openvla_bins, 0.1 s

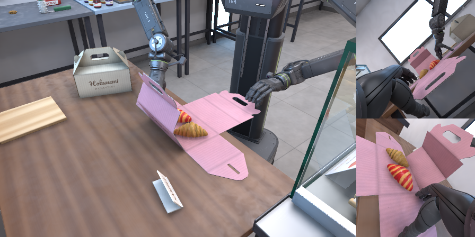R -67 -52 954, 0 82 57, -24 56 -79, 81, tips 13 -11 103, 18 87 105, 3 90 105, -11 90 102, -23 85 87. L 263 -59 955, -57 81 10, 59 32 74, 64, tips 12 -1 104, 18 -77 105, 3 -77 105, -10 -77 102, -23 -79 90. Base. Camera 539, -1 -80 -60

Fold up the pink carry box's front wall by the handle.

128 129 129 128 128 128 255 128 128 128 128 128 128 128 128 128 128 128 128 128 128 128 125 121 119 128 126 127 173 128 127 128 128 129 128 128 129 128 128 129 128 128 131 128 128 128 128
